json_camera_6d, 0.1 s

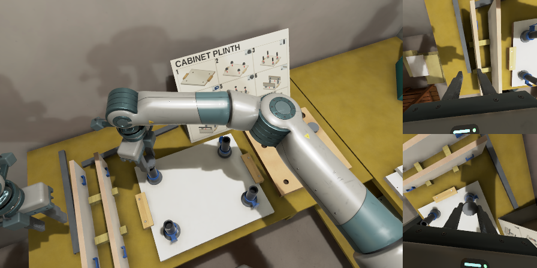R -165 85 750, 1 54 84, 20 -83 53, 43. L -386 227 631, 1 54 84, 93 -32 19, 44. Base. Camera 817, -1 -54 -84
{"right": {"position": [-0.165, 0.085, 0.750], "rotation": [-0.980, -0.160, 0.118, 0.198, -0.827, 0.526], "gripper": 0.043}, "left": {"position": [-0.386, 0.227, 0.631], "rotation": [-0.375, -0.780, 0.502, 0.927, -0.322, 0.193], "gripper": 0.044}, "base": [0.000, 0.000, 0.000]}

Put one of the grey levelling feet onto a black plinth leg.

{"right": {"position": [-0.164, 0.086, 0.752], "rotation": [-0.983, -0.145, 0.110, 0.181, -0.830, 0.528], "gripper": 0.033}, "left": {"position": [-0.386, 0.227, 0.631], "rotation": [-0.375, -0.779, 0.502, 0.927, -0.322, 0.193], "gripper": 0.044}, "base": [0.000, 0.000, 0.000]}
